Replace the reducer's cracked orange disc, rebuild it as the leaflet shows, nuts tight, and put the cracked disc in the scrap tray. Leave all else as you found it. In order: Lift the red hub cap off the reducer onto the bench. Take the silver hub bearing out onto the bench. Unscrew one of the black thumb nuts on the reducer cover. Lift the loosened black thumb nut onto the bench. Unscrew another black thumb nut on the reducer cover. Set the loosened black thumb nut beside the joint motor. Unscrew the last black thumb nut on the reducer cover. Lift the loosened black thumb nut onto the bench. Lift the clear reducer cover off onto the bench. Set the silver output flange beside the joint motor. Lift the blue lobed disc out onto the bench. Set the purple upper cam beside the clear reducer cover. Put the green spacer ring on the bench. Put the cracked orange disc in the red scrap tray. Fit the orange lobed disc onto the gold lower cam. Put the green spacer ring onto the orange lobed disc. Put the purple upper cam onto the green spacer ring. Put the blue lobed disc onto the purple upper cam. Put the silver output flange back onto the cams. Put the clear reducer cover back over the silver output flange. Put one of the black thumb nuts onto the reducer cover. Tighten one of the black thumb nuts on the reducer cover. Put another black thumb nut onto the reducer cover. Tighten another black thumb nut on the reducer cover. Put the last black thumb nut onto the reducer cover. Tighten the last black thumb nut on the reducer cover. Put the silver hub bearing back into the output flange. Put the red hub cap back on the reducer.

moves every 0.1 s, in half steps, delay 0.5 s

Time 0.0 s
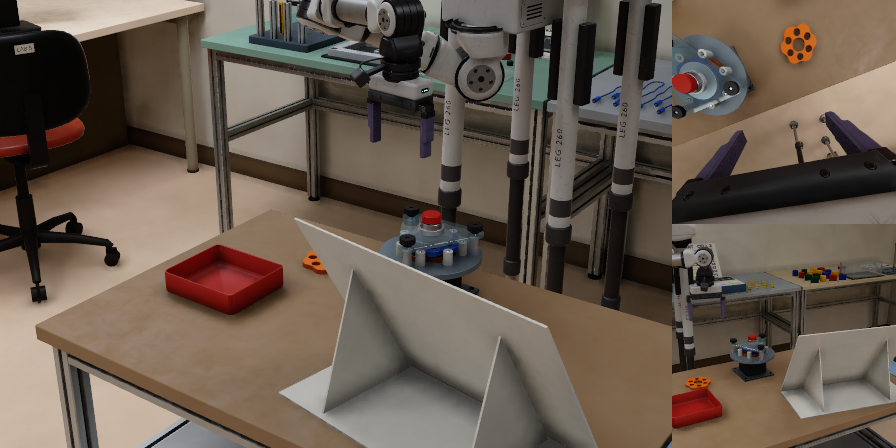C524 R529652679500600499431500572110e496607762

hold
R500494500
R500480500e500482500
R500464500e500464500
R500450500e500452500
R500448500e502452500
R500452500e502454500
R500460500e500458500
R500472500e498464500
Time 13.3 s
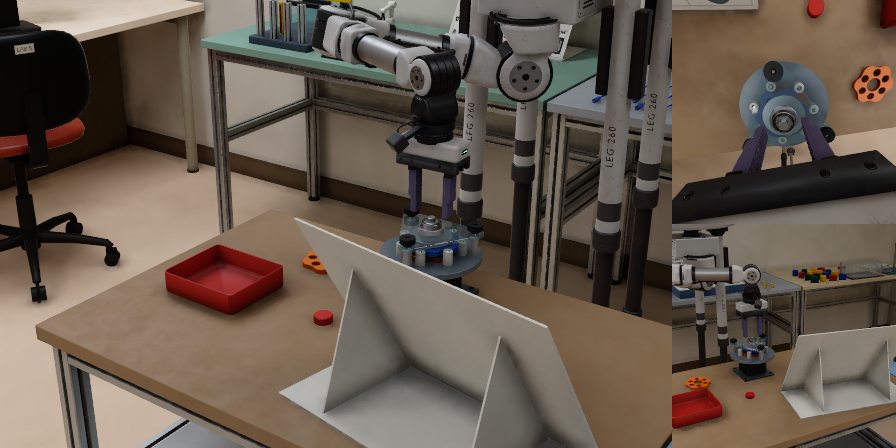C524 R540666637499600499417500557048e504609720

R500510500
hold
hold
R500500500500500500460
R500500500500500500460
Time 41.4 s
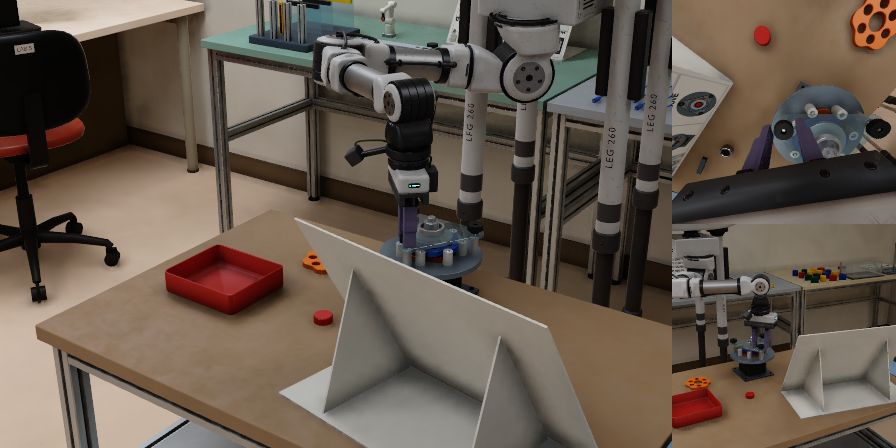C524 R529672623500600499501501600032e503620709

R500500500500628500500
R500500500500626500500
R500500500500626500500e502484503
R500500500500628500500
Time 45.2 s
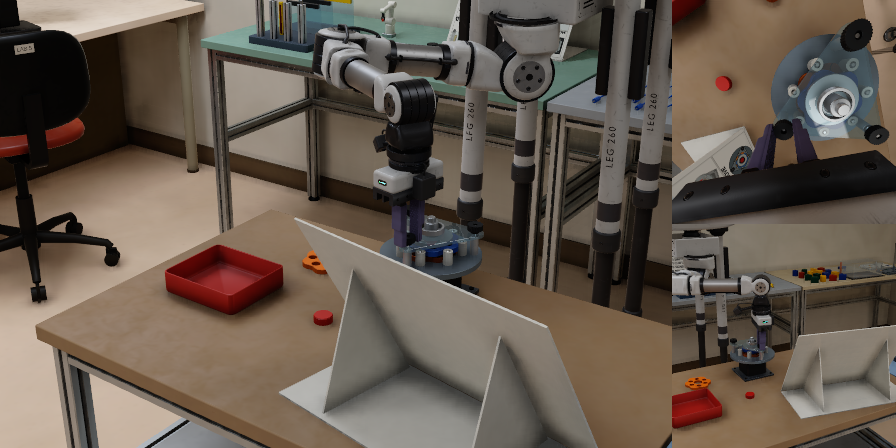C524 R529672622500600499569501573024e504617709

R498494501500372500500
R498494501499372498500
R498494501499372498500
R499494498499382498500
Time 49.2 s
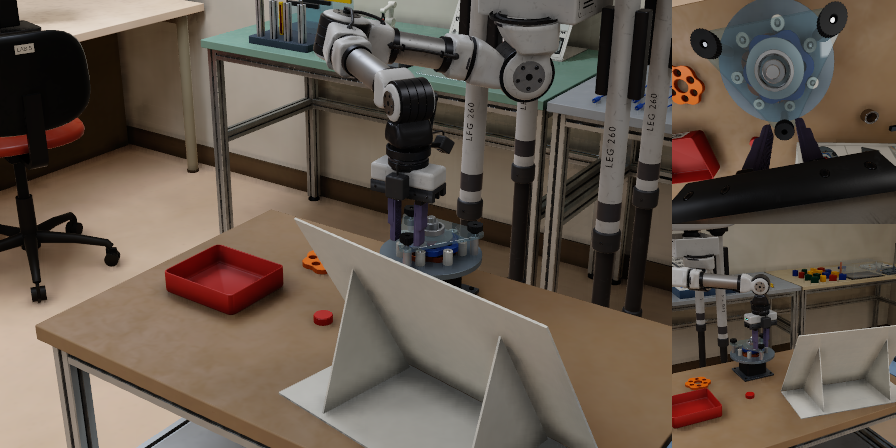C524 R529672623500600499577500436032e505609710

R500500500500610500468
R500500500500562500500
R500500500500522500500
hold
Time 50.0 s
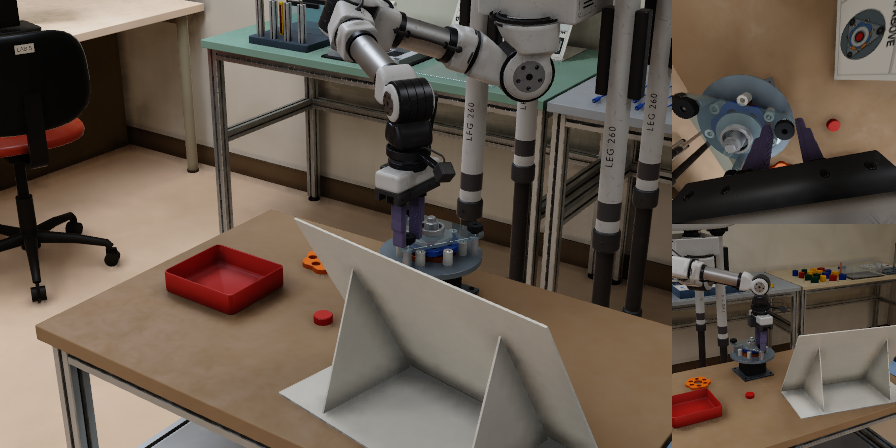C524 R529672623500600500433500426031e508599709

R501500502500448500500
R501500502500398500500
R501500502500374500500
R501498502500372500500
R501498502500370500500
R501498502500370500500
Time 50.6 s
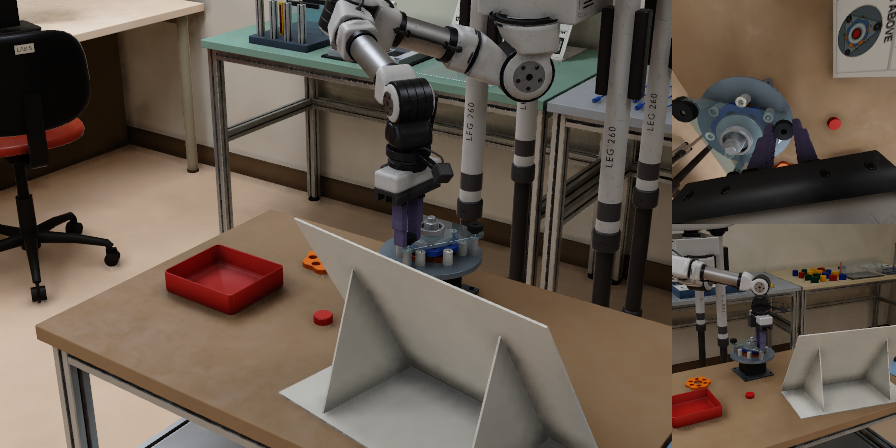C524 R529672623500600499433499425024e508599709

R501498502500370500500
R501498502500370500500
R501498502500370500500
R499498503500370500500
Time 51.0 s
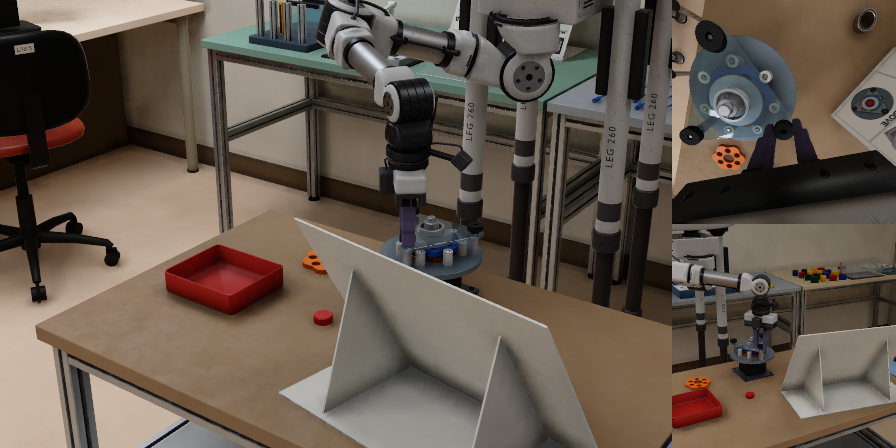C524 R529672623500600500513500401024e507604709

R499498503500370500500
R499498503500370500500
R499496503500370500500
R499496503500370500500
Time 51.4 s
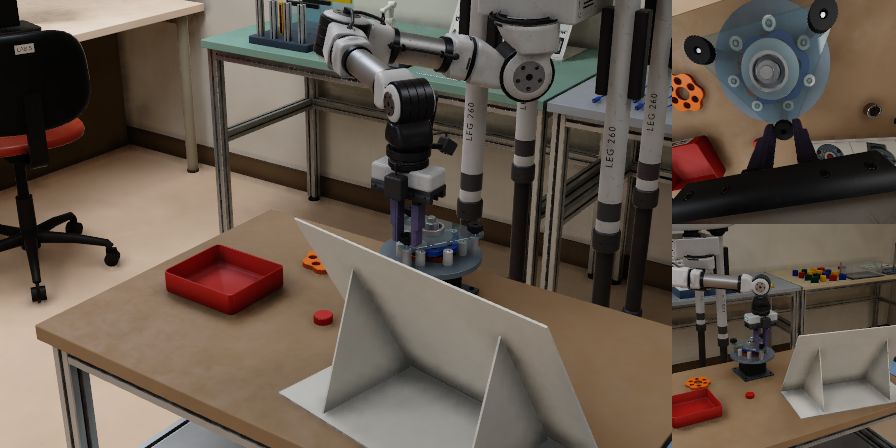C524 R529672622500600500586500449024e505609709

R499496503500370500500
R499496503500370500500
R498496501500370500500
R498496501500370500500
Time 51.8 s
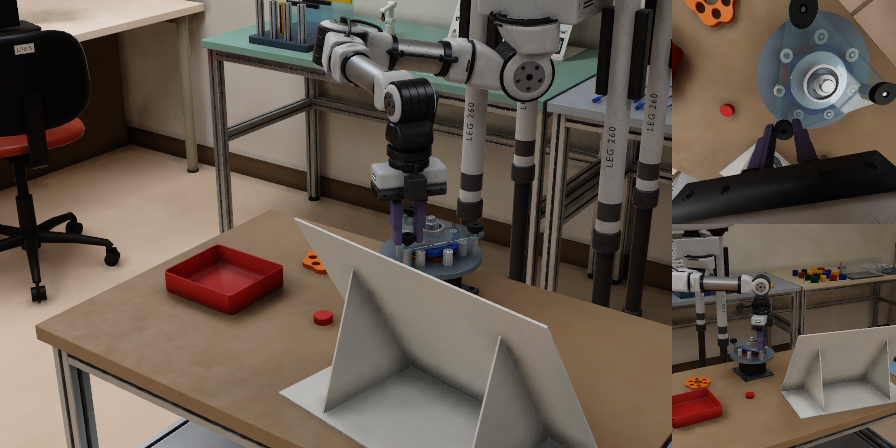C524 R529672622499600500594501535024e504613709

R498496501500370500500
R498498501500372500500
R500500500500374500500
R500500500500372500500
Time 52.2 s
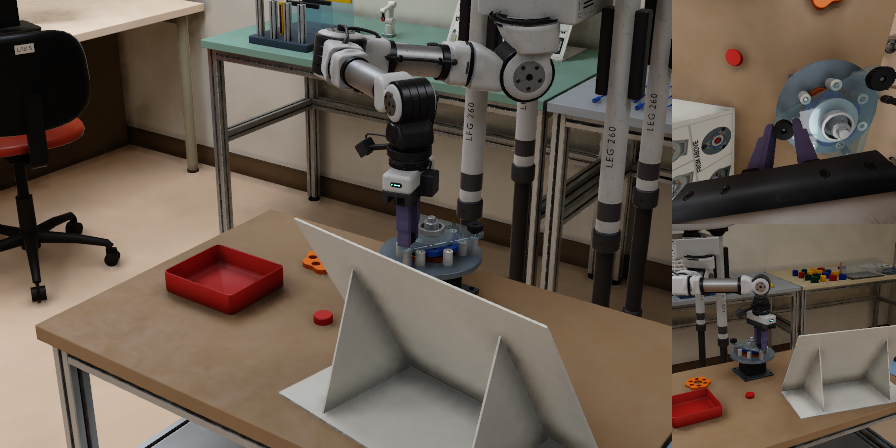C524 R529672623499600499531501595024e504617709

R500500500500372500500
R500498500500380500500
R500498500500422500500
R500500500
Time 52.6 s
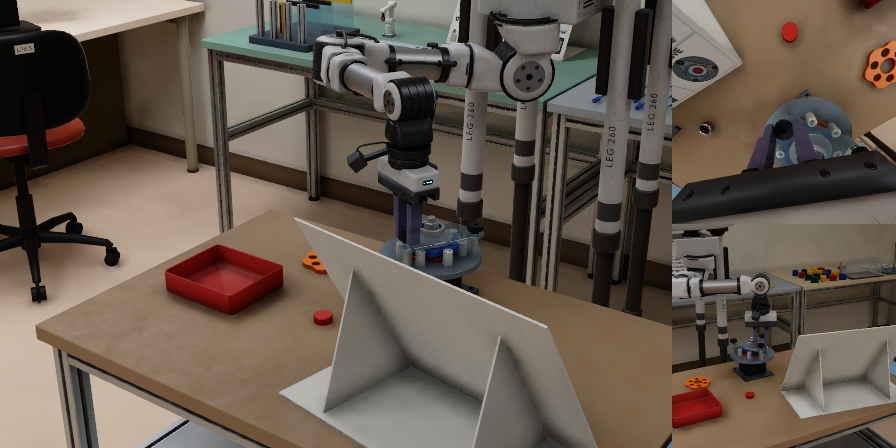C524 R529671623500600499444501583024e503620709

hold
hold
R503478501e500496500
R510458500500502500500
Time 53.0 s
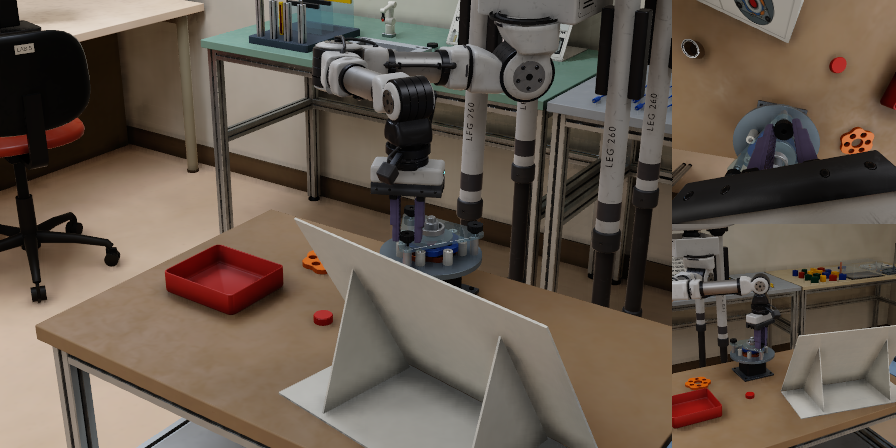C524 R529671623500600499401500513024e503622709

R538456503501520502500
R569472506501542502500
R594488506500558500500
R605498508499566498500
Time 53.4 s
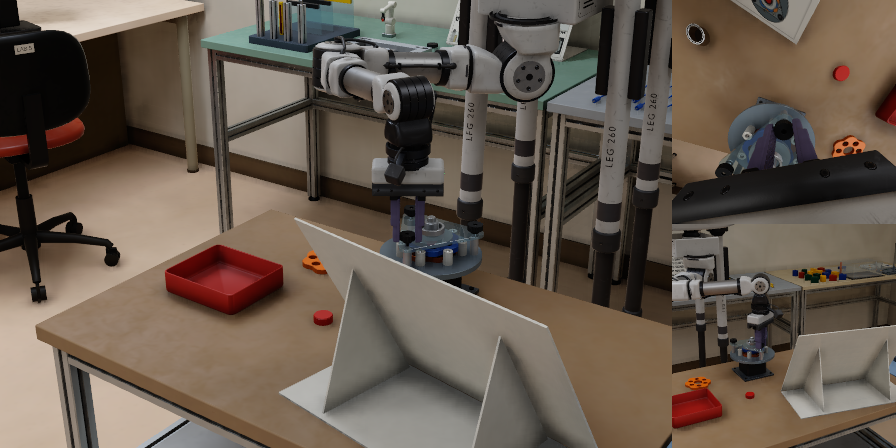C524 R529671623500600500400500508024e503623708

R611506509502568499500
R611512509502568499500
R611518509500568500500
R611524509500570500500
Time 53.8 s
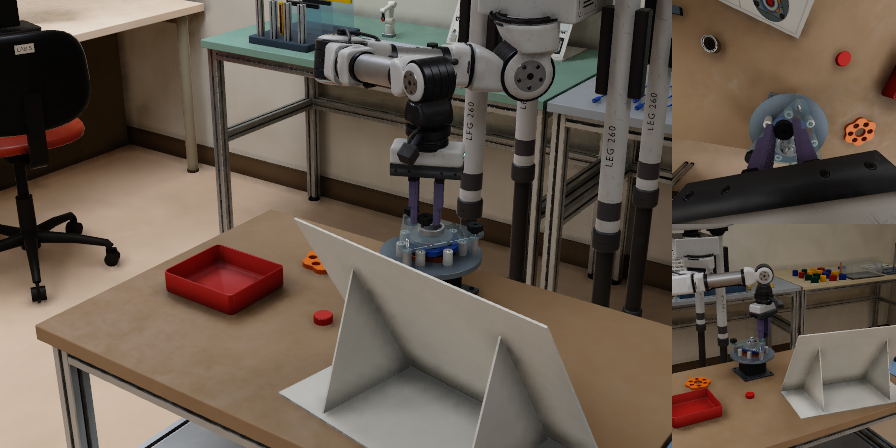C524 R539663623499600499404499526024e504619706

R606532510499572498500
R599540507499574498500
R587560506499574498500
R571578505500574500500
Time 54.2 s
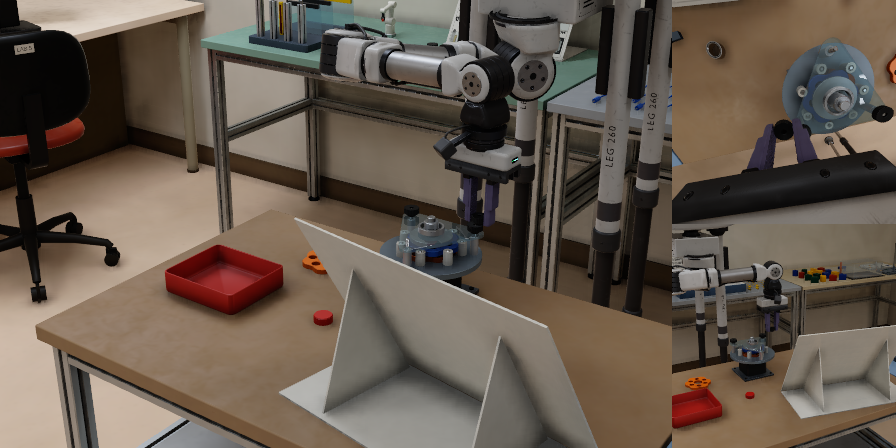C524 R561665625499600500426500568024e507614698

R547596504500570500500
R523604501499562498500e509548474
R508600502499552498500e501558484
R503586501499544498500e500550490
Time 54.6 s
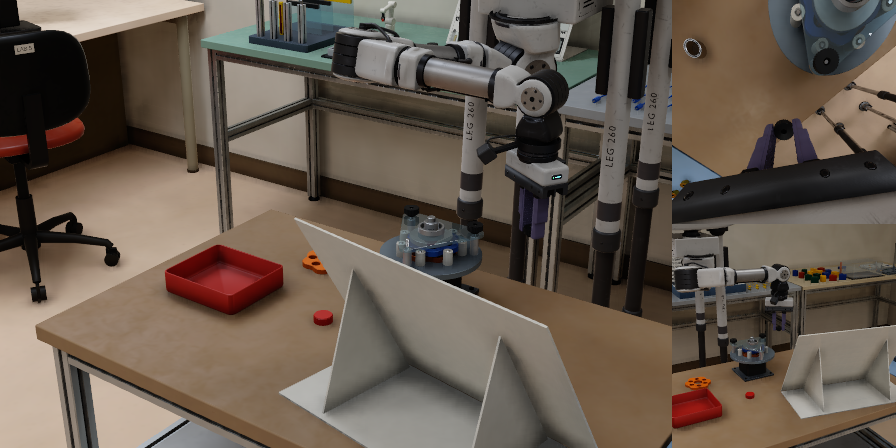C524 R583672626499600499468500595024e513611686

R500562500498530501500
R498542501500518500500
R500518500
hold
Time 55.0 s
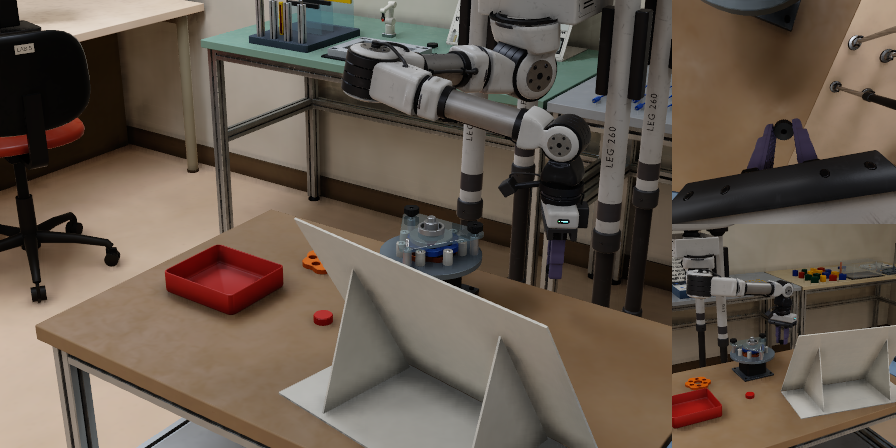C524 R591692627500600500514500599024e517617677

hold
R500500500
hold
hold
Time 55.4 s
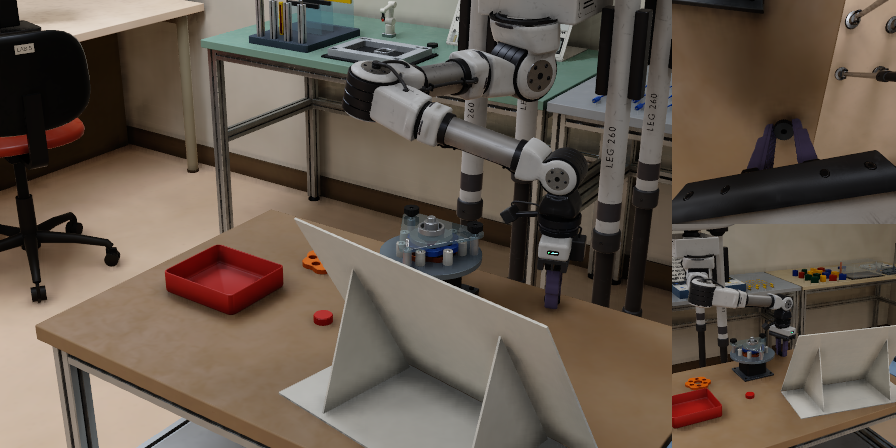C524 R591704627500600500533500594024e518625675

hold
R500500500500500500514
hold
hold
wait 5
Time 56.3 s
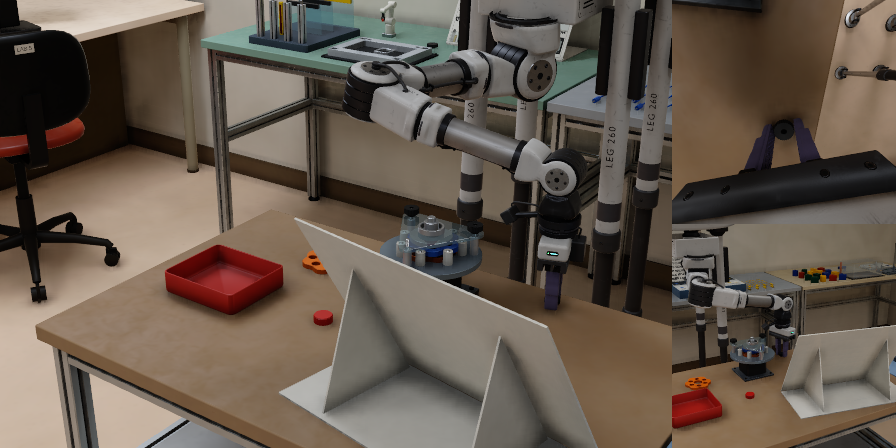C524 R591704627500600500533500594035e518625675

R499476498500508500500
R499450498500520500500
R499420498500550500500
R498402501500580500500
R491394504500602500500
R481400511501608502500
R467416515501612502500
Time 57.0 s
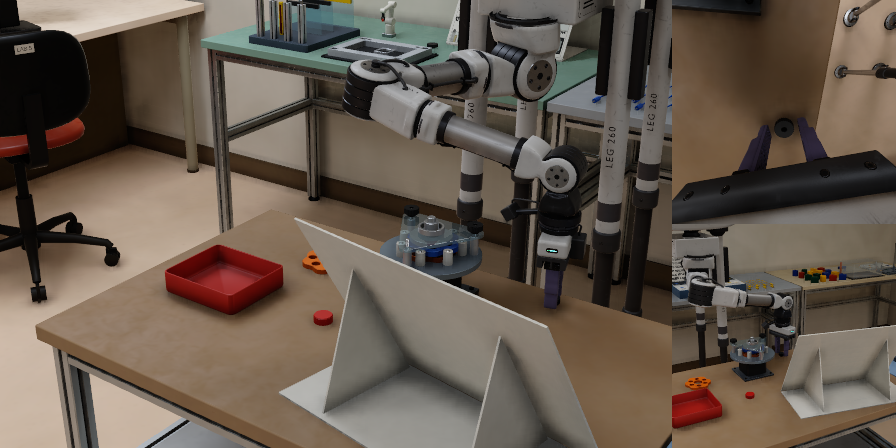C524 R591701627500600500536500593038e518624675

R454434522500612500500
R439454527500612500500
R429466531502612499500e473472581
R422476534502612499500e467504583
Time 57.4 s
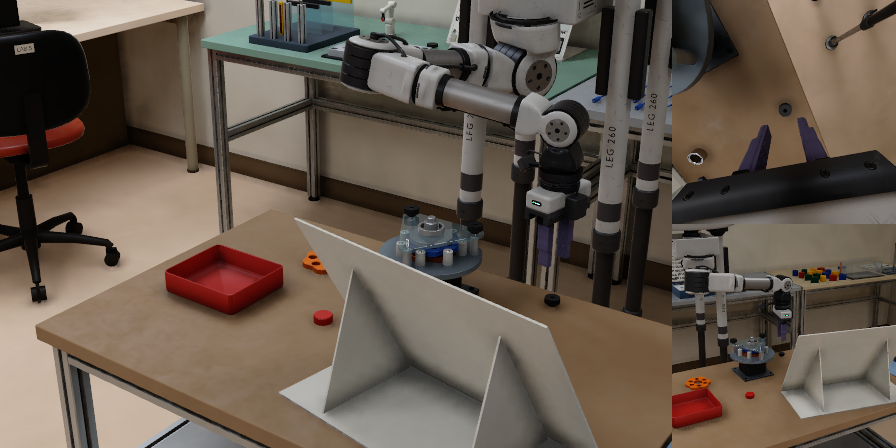C524 R590681627500600499581500558038e517614678

R417482538500612500500e469506589
R413486540501612502500e480486594
R413488540501612502500e480502591
R413492540500612500500e485510591
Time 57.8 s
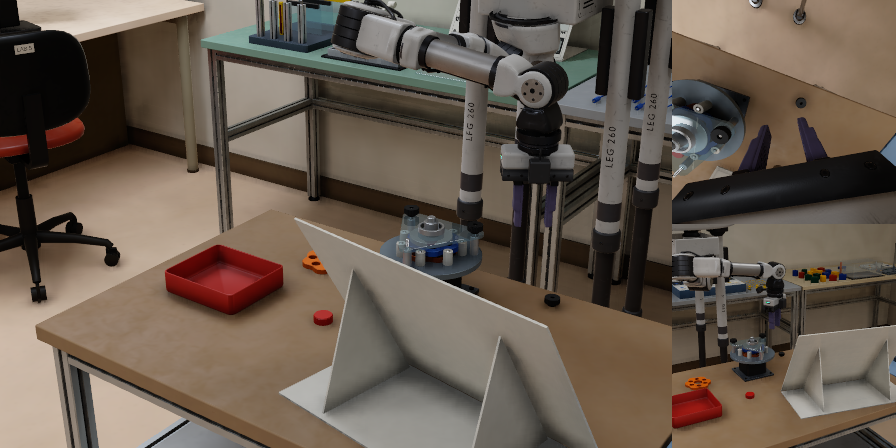C524 R580668632500600499599500483038e514601690

R412496538500610500500e493498592
R411498539502610499500e505478589
R415500539502610499500e511474583
R424504535501600502500e513476569
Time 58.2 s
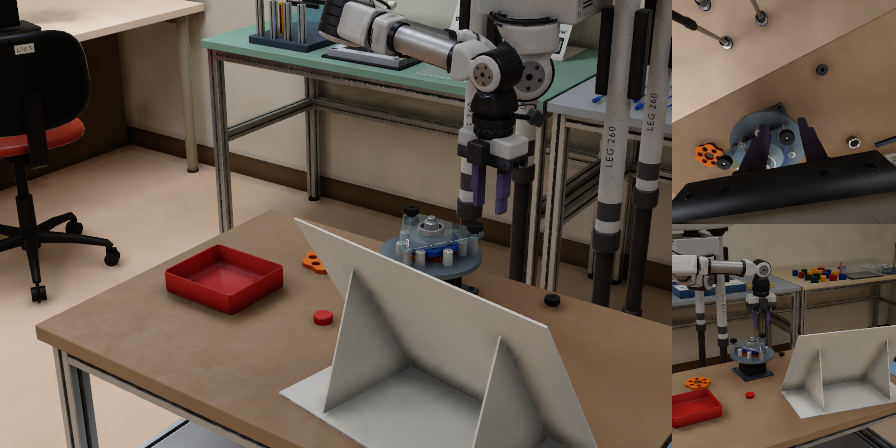C524 R562665640500600499557500418038e508600709

R439508527501584502500
R459516518500552500500
R478522510500522500500
R492518503
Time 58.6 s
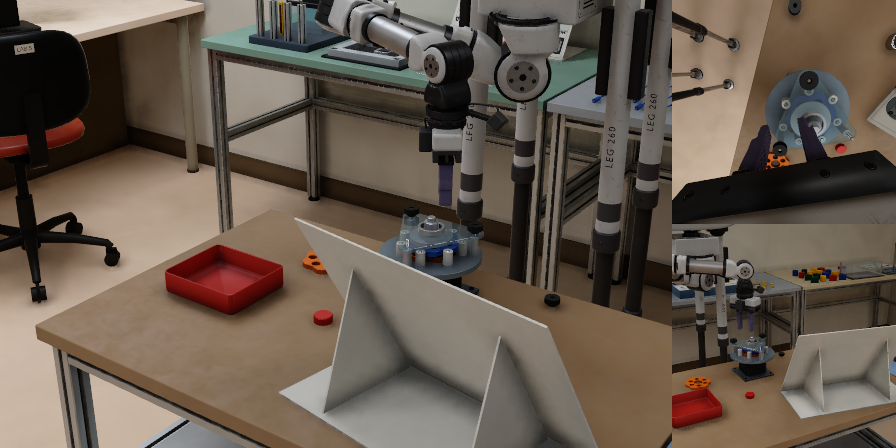C524 R545664648500600499483499402038e506600728

hold
R502500499500500500500
hold
R500500500
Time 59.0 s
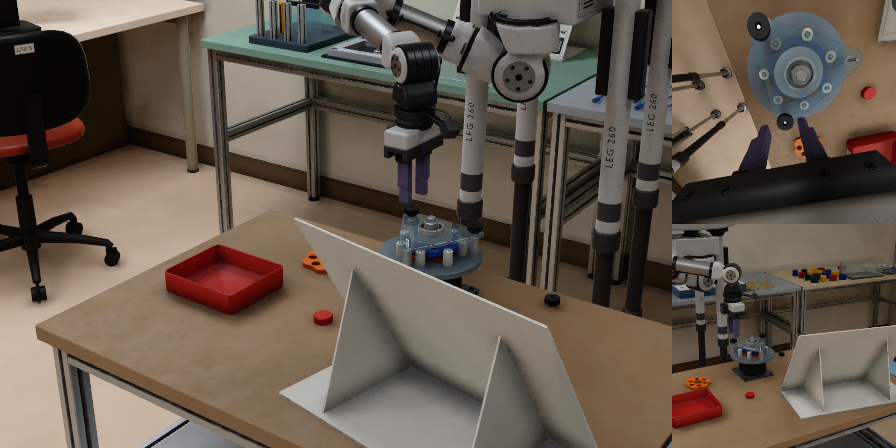C524 R533666653500600499437499422038e508596739

R500502500
R500514500
R502524499
R502526499
R501520502
R501512502
